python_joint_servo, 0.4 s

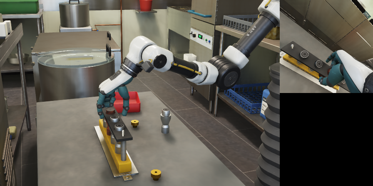R joints 31 16 83 4 -78 16, 588 -375 124, 0 0 -100, 94 -33 0, 37, tips 15 11 124, 15 82 125, 6 44 74, -10 40 66, -21 39 60. Torso joints 386. Base. Camera 1088 447 538, -56 -76 -34, -81 59 0
arm.servo_j([0.543, 0.279, 1.446, 0.075, -1.356, 0.284])
arm.gripper.move(0.037)
arm.move_thumb(0.015, 0.011, 0.124)
arm.move_index(0.015, 0.082, 0.125)
arm.move_middle(0.006, 0.044, 0.074)
arm.move_ring(-0.010, 0.040, 0.066)
arm.move_little(-0.021, 0.039, 0.060)
torso.move(0.386)
base.move(0.000, 0.000, 0.000)

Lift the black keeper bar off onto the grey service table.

arm.servo_j([0.533, 0.276, 1.437, 0.071, -1.336, 0.283])
arm.move_middle(0.006, 0.044, 0.073)
